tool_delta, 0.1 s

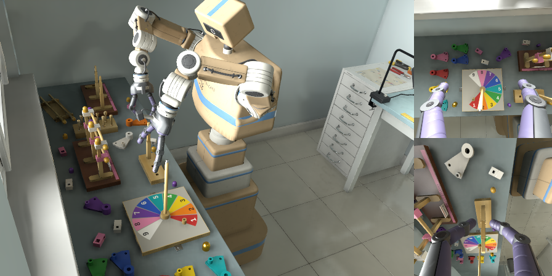R -183 864 1323, 11 95 -29, 95 -1 32, 24, tips 0 -21 146, 0 20 147. L -117 738 925, -34 93 -16, -43 0 90, 126, tips 0 75 146, 0 -74 147. Base. Camera 1051, 5 58 81, 100 -9 0

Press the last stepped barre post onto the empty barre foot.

R462502517499497490501t500500500i500500500 B500500500
